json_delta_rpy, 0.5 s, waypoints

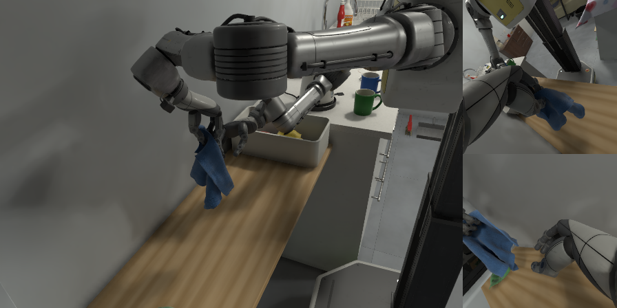R 541 157 222, -15 90 -40, 99 16 0, 28, tips 15 29 134, 25 73 136, 7 73 135, -11 74 131. L 530 315 353, 10 -5 -99, 71 71 4, 0, tips 18 -48 131, 27 -64 135, 6 -64 135, -11 -58 132. Camera 139 1014 818, 35 -77 -54, -92 -38 -6

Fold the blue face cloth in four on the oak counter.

{"right": {"position": {"x": 3.2, "y": 21.4, "z": 18.0}, "rotation": {"roll": 0.4, "pitch": 0.2, "yaw": -17.8}, "thumb": {"thumb_x": 0.2, "thumb_y": -0.1, "thumb_z": 0.0}, "index": {"index_x": 0.0, "index_y": 0.1, "index_z": 0.0}, "middle": {"middle_x": 0.0, "middle_y": -0.5, "middle_z": 0.0}}, "left": {"position": {"x": 0.1, "y": 0.4, "z": 0.0}, "thumb": {"thumb_x": 1.7, "thumb_y": -22.5, "thumb_z": -11.8}, "index": {"index_x": -4.3, "index_y": 19.8, "index_z": -8.3}, "middle": {"middle_x": -0.1, "middle_y": 9.8, "middle_z": -4.2}, "ring": {"ring_x": 0.0, "ring_y": 0.1, "ring_z": 0.0}}}
